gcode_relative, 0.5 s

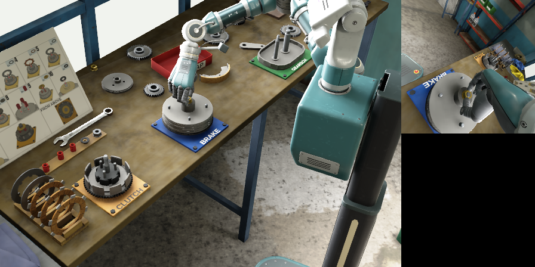R 499 -96 952, -1 0 -100, -12 99 0, 9, tips 17 27 107, 19 59 108, 6 44 74, -10 40 66, -21 39 60. Base. Camera -75 1145 2044, 29 -69 -67, -91 -42 3

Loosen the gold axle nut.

G91 G1 X0.0 Y-0.4 Z-0.5 A-0.2 B-0.1 C37.7 S0.0
M100 (thumb) 0.8 10.0 -3.7
M100 (index) 2.1 -10.8 -5.5
M100 (middle) 0.1 0.1 -5.4
M100 (ring) 0.0 -0.1 -4.3
M100 (little) 0.9 1.1 -4.9
